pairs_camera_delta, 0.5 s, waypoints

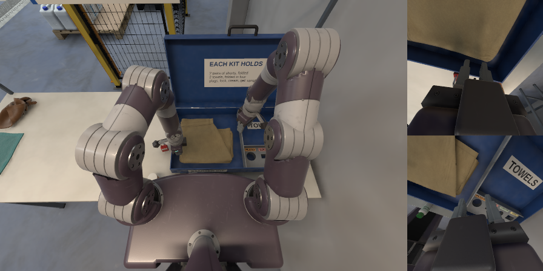R 194 -43 781, 0 47 88, 76 -58 30, 45. L -129 75 839, -4 45 89, 12 89 -44, 26. Base. Head 0 62. Camera 1666, 0 -47 -88

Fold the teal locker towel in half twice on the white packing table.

R: position x=+0 y=+0 z=+1 rotation rx=-0.1 ry=+0.0 rz=-0.2 | L: position x=-44 y=-37 z=-37 rotation rx=+0.0 ry=-7.5 rz=-15.9 grip=+7 | base forward=+0 left=+0 turn_left=+0.0
